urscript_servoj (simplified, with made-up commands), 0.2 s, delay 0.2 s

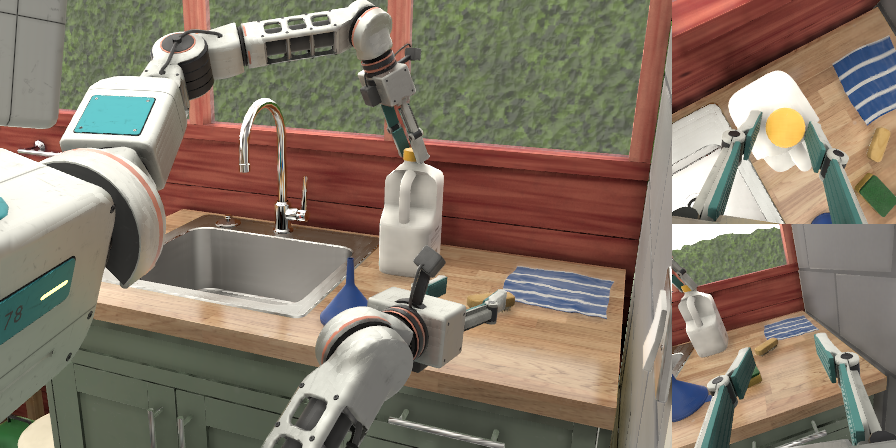R joints 68 -11 -50 87 -149 46 -16, 630 305 170, 36 93 -10, 93 -36 0, 71. L joints 27 121 -12 71 -94 88 -9, 494 827 248, 33 26 -91, 63 -78 0, 53. Torso joints 158. Camera 644 -565 543, -20 93 -31, 98 22 1
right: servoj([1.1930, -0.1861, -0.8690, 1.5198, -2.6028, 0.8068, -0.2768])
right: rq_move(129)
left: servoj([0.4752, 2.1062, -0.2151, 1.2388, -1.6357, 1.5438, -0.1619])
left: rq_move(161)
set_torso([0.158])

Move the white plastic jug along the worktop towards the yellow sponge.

left: servoj([0.4761, 2.1061, -0.2155, 1.2392, -1.6355, 1.5438, -0.1619])
left: rq_move(198)
